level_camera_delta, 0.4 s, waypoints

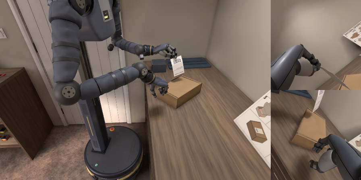R 103 479 676, 7 100 5, 89 -8 45, 29, tips 15 25 124, 24 69 126, 7 69 125, -10 40 66, -21 39 59. L 222 344 875, 80 58 -17, -55 82 19, 0, tips 13 -43 124, 21 -49 125, 7 -50 125, -10 -43 56, -22 -42 51. Base. Camera 1439, -3 55 83, 100 5 0

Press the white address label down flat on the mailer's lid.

R607452441503494505501t500500500i500499500m500500500r500500500l500500500 L507516424492477509500t503480491i499513495m499509495r500500500l500501501 B500500500
